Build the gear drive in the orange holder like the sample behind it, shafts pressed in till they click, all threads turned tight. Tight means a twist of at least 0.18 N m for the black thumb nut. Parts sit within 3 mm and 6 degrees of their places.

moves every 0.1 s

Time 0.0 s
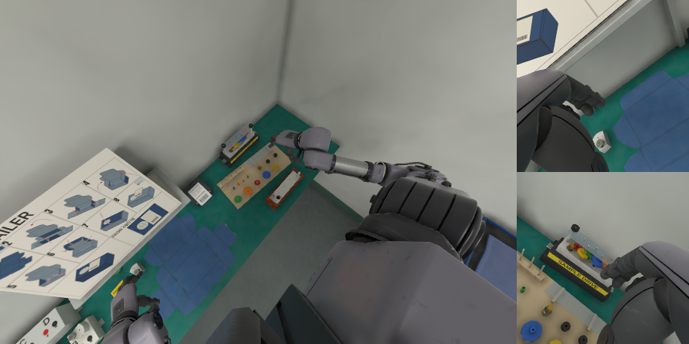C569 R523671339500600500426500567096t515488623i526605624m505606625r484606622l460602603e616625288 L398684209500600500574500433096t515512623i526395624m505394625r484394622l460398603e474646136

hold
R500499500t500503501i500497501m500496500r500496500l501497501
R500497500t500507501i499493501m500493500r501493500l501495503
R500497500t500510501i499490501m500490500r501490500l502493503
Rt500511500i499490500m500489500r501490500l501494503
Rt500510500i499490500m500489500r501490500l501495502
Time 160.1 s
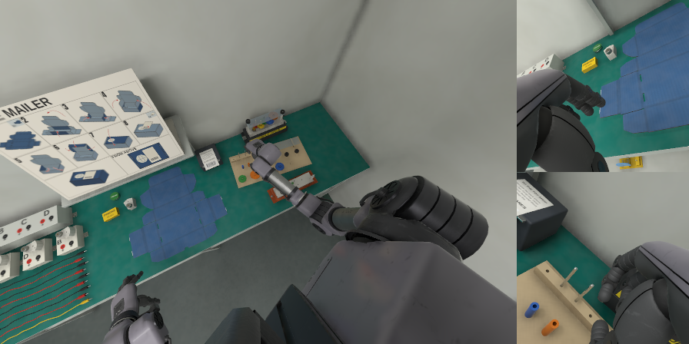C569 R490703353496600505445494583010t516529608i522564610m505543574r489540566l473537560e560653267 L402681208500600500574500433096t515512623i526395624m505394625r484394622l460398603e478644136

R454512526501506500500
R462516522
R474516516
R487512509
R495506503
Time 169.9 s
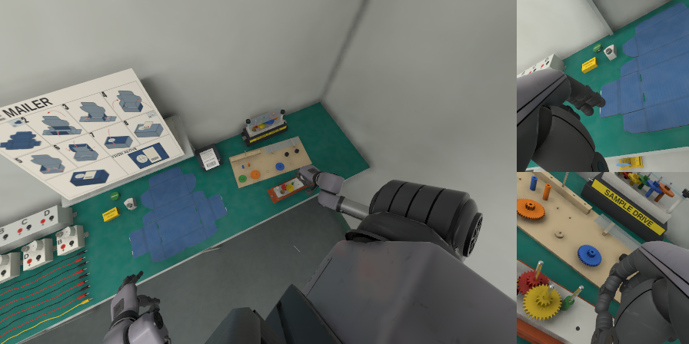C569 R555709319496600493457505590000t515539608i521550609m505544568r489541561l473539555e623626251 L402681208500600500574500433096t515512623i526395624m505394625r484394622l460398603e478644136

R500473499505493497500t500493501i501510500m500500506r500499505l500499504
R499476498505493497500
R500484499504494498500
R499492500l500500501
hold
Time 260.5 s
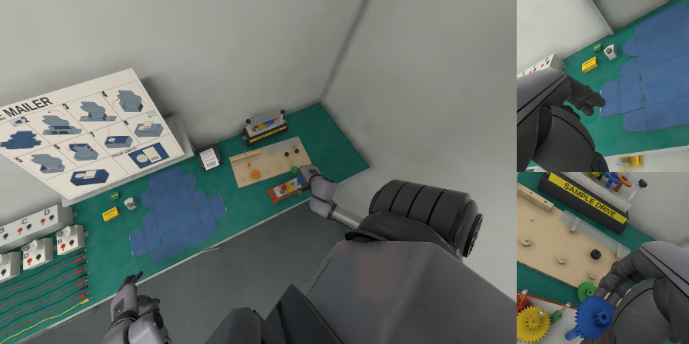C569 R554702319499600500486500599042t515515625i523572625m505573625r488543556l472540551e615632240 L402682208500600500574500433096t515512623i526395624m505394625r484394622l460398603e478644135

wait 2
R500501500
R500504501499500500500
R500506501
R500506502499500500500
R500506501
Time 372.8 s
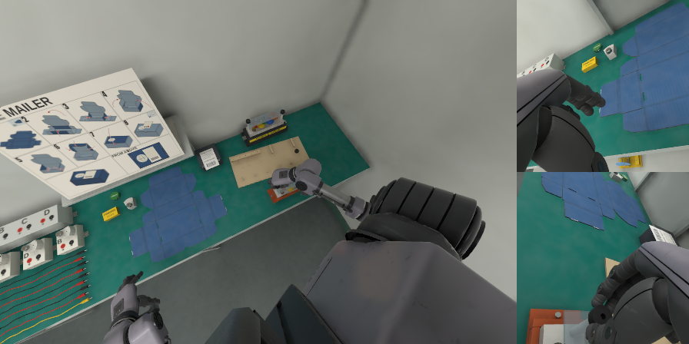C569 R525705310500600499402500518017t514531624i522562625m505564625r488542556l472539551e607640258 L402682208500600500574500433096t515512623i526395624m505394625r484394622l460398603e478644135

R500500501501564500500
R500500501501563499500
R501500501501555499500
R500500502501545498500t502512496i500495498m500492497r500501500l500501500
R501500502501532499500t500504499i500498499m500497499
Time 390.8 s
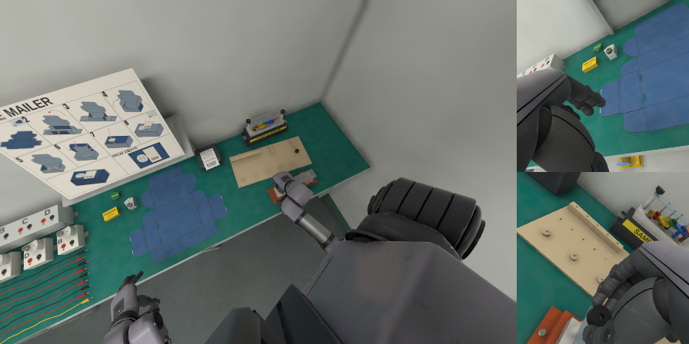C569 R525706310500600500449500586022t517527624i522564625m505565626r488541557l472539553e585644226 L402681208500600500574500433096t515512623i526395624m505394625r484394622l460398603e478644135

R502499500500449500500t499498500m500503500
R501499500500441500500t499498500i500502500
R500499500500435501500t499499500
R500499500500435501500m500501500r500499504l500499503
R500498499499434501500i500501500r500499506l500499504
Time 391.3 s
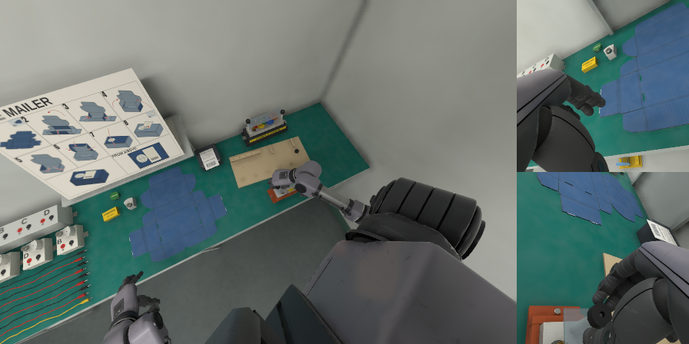C569 R525706310501600501400501500027t515526624i522567625m505568626r489540559l473539554e606640255 L402682208500600500574500433096t515512623i526395624m505394625r484394622l460398603e478644135

R500498499499434501500l500499504
R500498500499434501500r500500504l500499503
R500498500498435501500t500501500i500499500m500498499r500500504l500499503
R500498500498443501500t500504500i500496500m500494499
R500498500499452501500m500495500
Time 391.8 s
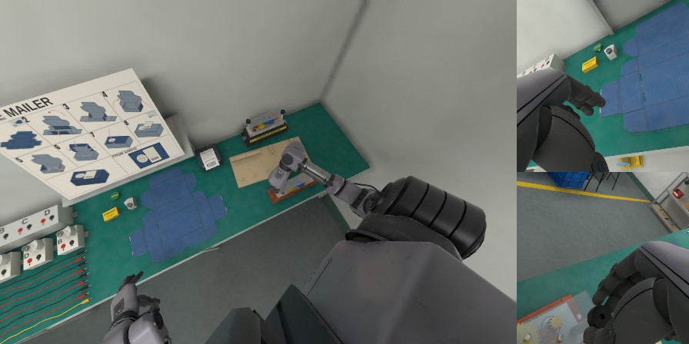C569 R526706310500600501451500413022t515528624i522565625m505565625r489540566l473537559e593645276 L402682208500600500574500433096t515512623i526395624m505394625r484394622l460398603e478644135

R501499500499465500500t500504500i500496500m500496500
R500499500499479499500t499500500i500501500m500501500
R500499500499489500500t500506498i500498499m500498498r500500499l500500499
Rt500513496i500496498m500494497r500500497l500500497
R500500500500499500500t500514496i500495498
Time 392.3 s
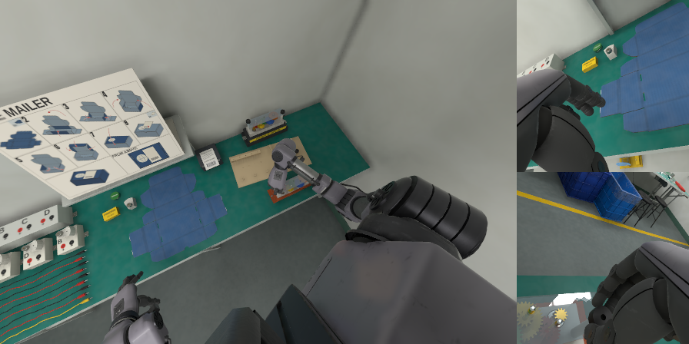C569 R526706310500600500476500403018t516530624i522563624m505564625r489540564l473537557e582648277 L402682208500600500574500433096t515512623i526395624m505394625r484394622l460398603e478644135

Rt500512497i500495499m500493498r500500497
Rr500500497l500500498
R499499500500501500500l500500498
R499500500500505500500t500513496i500494499m500492497r500500497l500500498
R499500500500512500500t500514496m500491497l500501498
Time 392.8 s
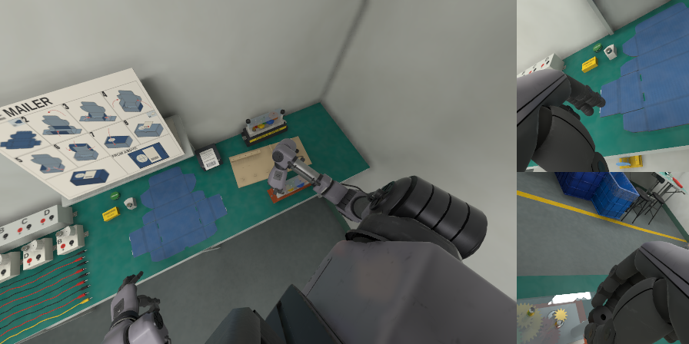C569 R526706310500600500471500404017t516530624i522562625m505563625r489540560l473537554e582648277 L402682208500600500574500433096t515512623i526395624m505394625r484394622l460398603e478644135

R499500500500525500500r500501497l500501498
R499500500500537500500t501515496r500501497l500501498
R499500500500549500500l500501498
R499500500500558500500r500501498
R499500500501563501500
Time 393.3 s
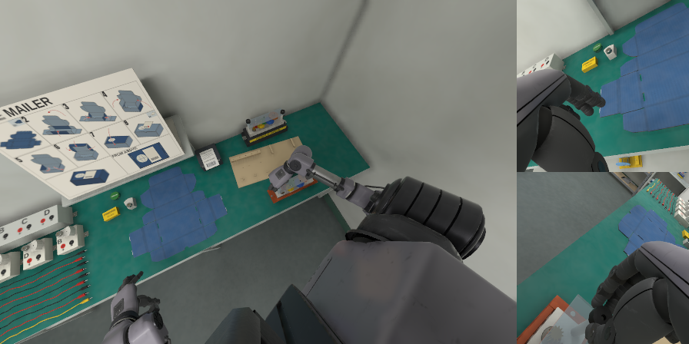C569 R525706310501600499412500453017t515531624i522562625m505564625r488542556l473539552e601641274 L402682208500600500574500433096t515512623i526395624m505394625r484394622l460398603e478644135

R500501501501563501500
R500501501501564500500i500494498m500490496r500501500l500501499
R500501502501563500500
R500501501501563500500
R502501501501562499500
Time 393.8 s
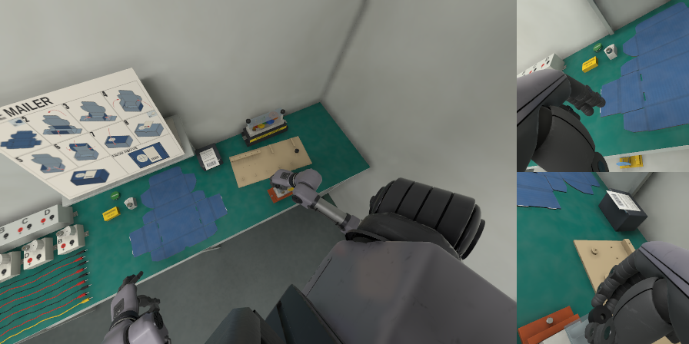C569 R525706310499600499419500559017t516531624i522562625m505564625r488543556l472540551e601642243 L402681208500600500574500433096t515512623i526395624m505394625r484394622l460398603e478644135

R502501501501557498500
R502500502501547498500t500511497i500495498m500493497
R502500502501533499500t500504499i500498499m500498499
R502500502501519499500t499500500i500501500m500501500
R503500502501504499500
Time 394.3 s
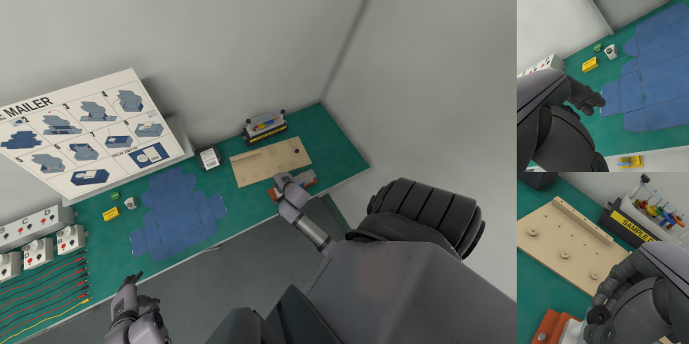C569 R525706310499600500468500595020t516529625i522563625m505564625r488543556l472540551e582644224 L402681208500600500574500433096t515512623i526395624m505394625r484394622l460398603e478644135

R502500501500491499500t500500499i500501500m500502500
R501500501500476499500i500502500
R501500501500462500500t499498499i500503500m500504500
R502500500500450500500t499498500i500503500
R501500500500440500500
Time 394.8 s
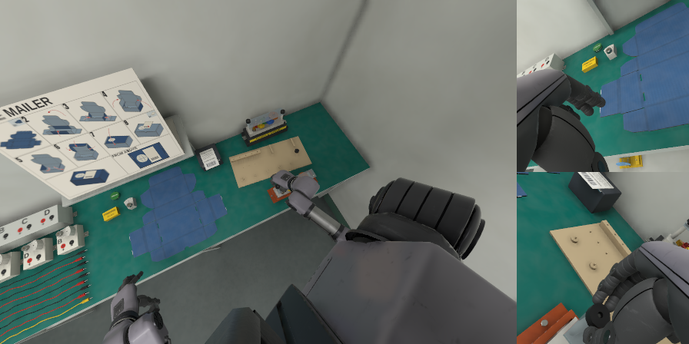C569 R525706310500600500428500570025t516527624i522566625m505568625r488543556l472540551e594643233 L402681208500600500574500433096t515512623i526395624m505394625r484394622l460398603e478644135

R500500499500435500500r500500501l500500501
R500499499499435501500r500498504l500499504
R500499499499436501500i500501500r500499505
R501499499499434500500r500499505l500499504
R500499500499435500500t499500500r500499504l500499504
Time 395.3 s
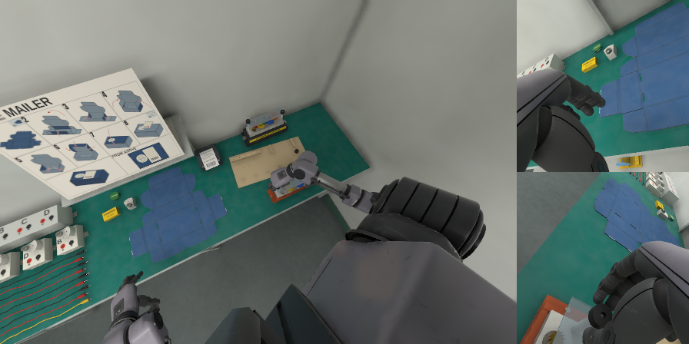C569 R526706310501600501406501467027t516526624i522568625m505568625r488541561l473539555e606640268 L402682208500600500574500433096t515512623i526395624m505394625r484394622l460398603e478644135

R500498500498435501500t499501500m500499500r500499505l500499505
R500498500498442501500t499504500i500497500m500495500r500499504
R500498500498451500500
R500499499499465500500t500504500m500495500
R500499500499479500500t500499500i500497500m500499500
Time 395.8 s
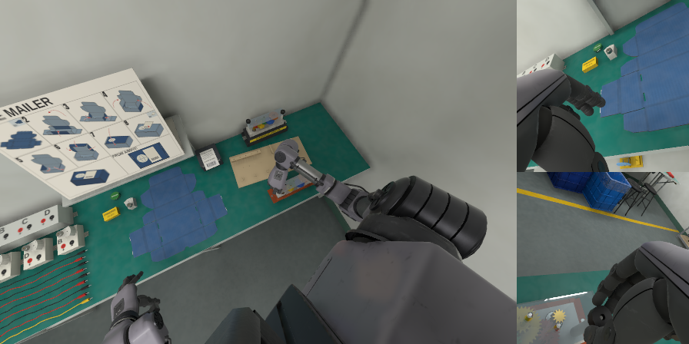C569 R526706310500600501469500405021t515528624i522565625m505564625r489540566l473538560e585647277 L402681208500600500574500433096t515512623i526395624m505394625r484394622l460398603e478644135

R500499500499494500500i500497501m500501500
R500499500499507500500i500497501m500501500
R500500500500523500500t500504499i500501500m500497499
R501500500500537500500t500510498i500498498m500494498r500500498l500500498
R500500499500550500500t501514497i500496498m500493498r500500497
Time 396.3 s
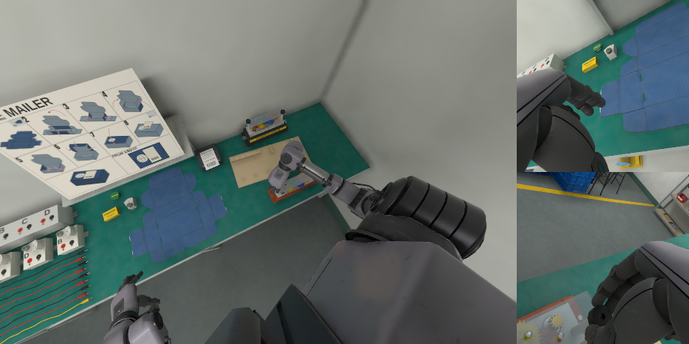C569 R526706310501600500439500421019t515530624i522563625m505564625r489540565l473538559e591645277 L402682208500600500574500433096t515512623i526395624m505394625r484394622l460398603e478644135

R500500500500559500500t501513496i500495498m500492497l500500497
R499500500500563501500t502513496i500494498m500491496r500500497
R499500500500565501500t502514496m500490496r500500497l500500498
R499500501501564501500l500500498
R499500501501563500500r500500497l500500498
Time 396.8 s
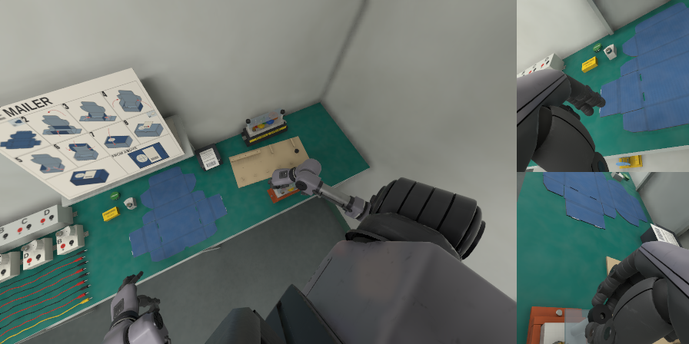C569 R525706310501600499400501507017t516531624i522563624m505564625r489540561l473538556e607640258 L402682208500600500574500433096t515512623i526395624m505394625r484394622l460398603e478644135

R500500501501564500500
R500500501501564500500t500513496r500501497l500501498
R501499502502556499500
R501499502501547499500t500510497i500495499m500493497
R501499502501532499500t500504499i500499500m500498499r500499501l500499500
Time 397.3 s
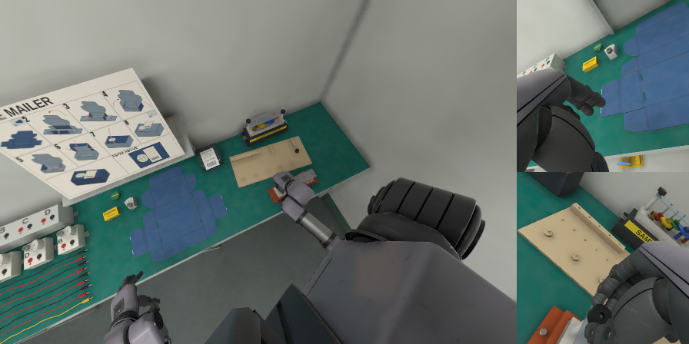C569 R525706310499600499459501591017t516531624i522563625m505564625r488541557l473539553e586644227 L402681208500600500574500433096t515512623i526395624m505394625r484394622l460398603e478644135

R501500502501519499500t500501500i500501500m500501500l500499501
R502500502501504499500t500500499
R502499501501491500500t500500499i500501500m500501500
R501500501501475500500i500501500m500502500
R501500501500462500500t499499500i500503500m500503500
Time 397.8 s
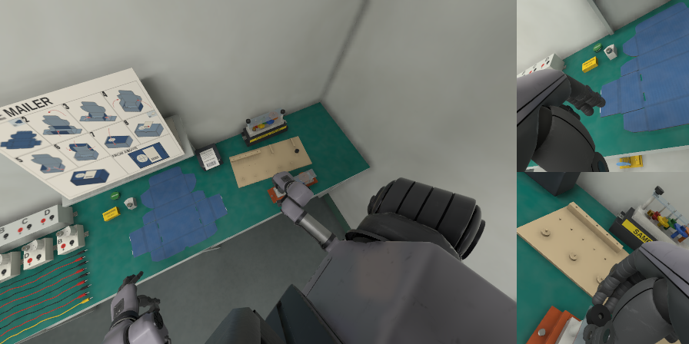C569 R525706310500600500449500586022t517528623i522565625m505566625r489540559l473538554e585644226 L402681208500600500574500433096t515512623i526395624m505394625r484394622l460398603e478644135

R501500501500449500500i500502500
R501499500500440500500i500501500
R500499499500436500500i500499500
R500498499500435501500
R500498500499434501500
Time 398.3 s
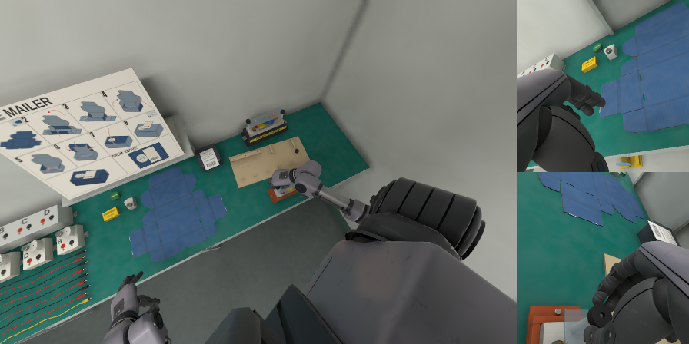C569 R525706310501600501401501510024t516528624i522566625m505568625r489540559l473538554e606640255 L402682208500600500574500433096t515512623i526395624m505394625r484394622l460398603e478644135

R501499500499435501500
R500499500499434501500
R501498500498436501500t499499501i500501501m500499500r500500507l500500506
R500498499498443501500t499502501i500497501m500495500
R500498500499452500500r500500506
